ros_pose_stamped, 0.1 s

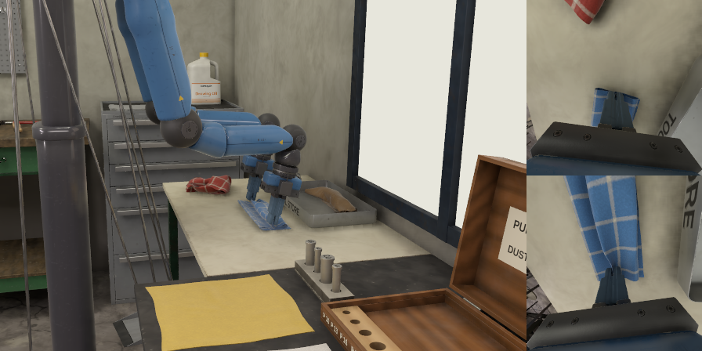R 411 -111 826, -23 0 -97, 97 -2 -23, 2. L 416 132 827, -23 0 -97, 97 -2 -23, 2. Base. Camera -32 -1522 1289, 27 93 -23, 96 -28 1
right_pose: {position: {x: 0.4114, y: -0.1108, z: 0.8263}, orientation: {x: -0.709, y: -0.696, z: 0.083, w: 0.080}}
right_gripper: {position: 0.0025}
left_pose: {position: {x: 0.4165, y: 0.1315, z: 0.8268}, orientation: {x: -0.709, y: -0.696, z: 0.082, w: 0.079}}
left_gripper: {position: 0.0024}
base: {forward: 0.0000, left: 0.0000, turn_left: 0.000}

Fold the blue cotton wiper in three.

right_pose: {position: {x: 0.4129, y: -0.1113, z: 0.8315}, orientation: {x: -0.703, y: -0.688, z: 0.130, w: 0.125}}
right_gripper: {position: 0.0000}
left_pose: {position: {x: 0.4178, y: 0.1323, z: 0.8325}, orientation: {x: -0.702, y: -0.689, z: 0.129, w: 0.125}}
left_gripper: {position: 0.0000}
